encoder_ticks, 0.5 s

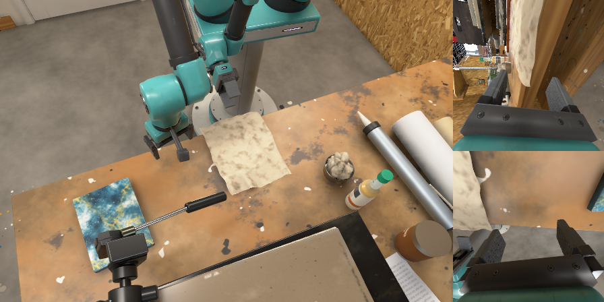R joints 13 34 103 -29 42 -12, 596 -445 87, 0 0 -100, 35 -94 0, 94. L joints -52 73 124 -119 85 85, 444 -223 15, 95 10 -28, -28 -2 -96, 72. Camera 1026 -462 804, -45 19 -88, 29 96 6
2199,2439,3215,1713,2526,1912,94,1451,2879,3464,695,3013,3014,72

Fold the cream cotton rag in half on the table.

2198,2440,3217,1707,2526,1917,94,1463,2894,3451,681,3035,3015,72
